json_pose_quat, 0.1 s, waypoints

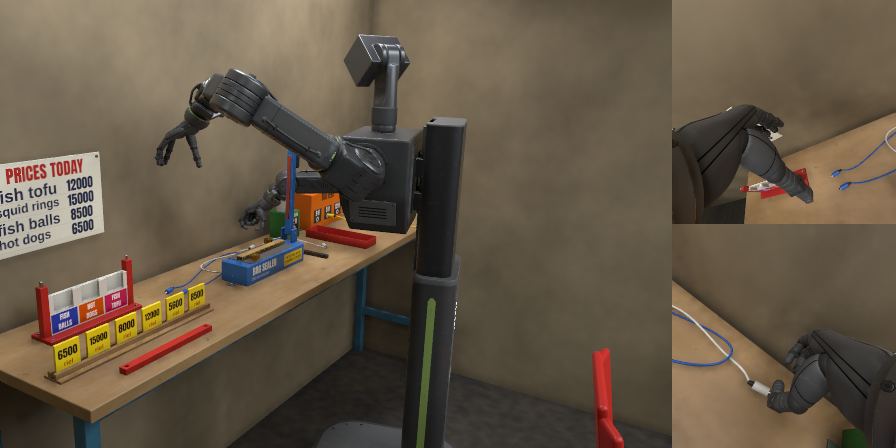R 536 -323 59, 3 28 -96, 99 -11 0, 15, tips 14 20 91, 14 59 92, 5 37 63, -8 34 56, -18 33 50. L 559 102 354, 0 0 -100, -100 0 0, 81, tips 13 10 103, 18 -89 104, 3 -90 105, -11 -90 102, -24 -88 86. Base. Camera -209 1532 627, 23 -94 -26, -97 -25 4
{"right": {"position": [0.536, -0.323, 0.059], "rotation": [0.094, -0.736, -0.662, -0.106], "gripper": 0.015, "thumb": [0.014, 0.020, 0.091], "index": [0.014, 0.059, 0.092], "middle": [0.005, 0.037, 0.063], "ring": [-0.008, 0.034, 0.056], "little": [-0.018, 0.033, 0.050]}, "left": {"position": [0.559, 0.102, 0.354], "rotation": [0.000, 0.707, -0.707, -0.001], "gripper": 0.081, "thumb": [0.013, 0.010, 0.103], "index": [0.018, -0.089, 0.104], "middle": [0.003, -0.090, 0.105], "ring": [-0.011, -0.090, 0.102], "little": [-0.024, -0.088, 0.086]}, "base": [0.000, 0.000, 0.000]}

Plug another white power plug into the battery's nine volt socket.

{"right": {"position": [0.537, -0.323, 0.056], "rotation": [0.093, -0.736, -0.663, -0.105], "index": [0.014, 0.059, 0.091], "ring": [-0.008, 0.034, 0.054], "little": [-0.018, 0.033, 0.049]}, "base": [0.000, 0.000, 0.001]}
